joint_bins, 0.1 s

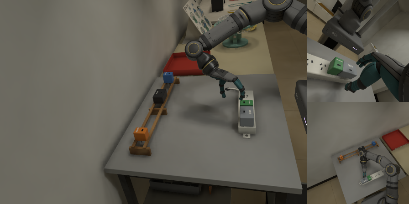R joints 40 61 59 83 -15 99 -130, 400 35 905, -20 10 -97, -86 46 22, 62, tips 13 2 105, 17 76 105, 3 76 106. Torso joints 531. Base. Camera 370 843 1399, 34 -79 -51, -94 -28 -18

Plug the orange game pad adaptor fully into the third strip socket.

130 126 127 128 138 112 144 195 128 128 128 128 128 128 128 128 128 128 128 128 128
